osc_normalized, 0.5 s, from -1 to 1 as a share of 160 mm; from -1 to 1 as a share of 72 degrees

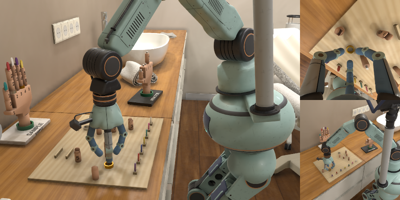R 353 414 51, 0 0 -100, 32 -95 0, 34, tips 0 -25 146, 22 12 146, -21 12 146. Base. Camera 150 1108 482, 12 -93 -36, -99 -12 -1

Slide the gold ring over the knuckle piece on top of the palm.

[0.002, 0.005, -0.016, 0.000, 0.000, 0.000, 0.53, 0.000, 0.000, 0.000, 0.000, 0.000, 0.000, 0.000, 0.000, 0.000, 0.000, 0.000, 0.000]
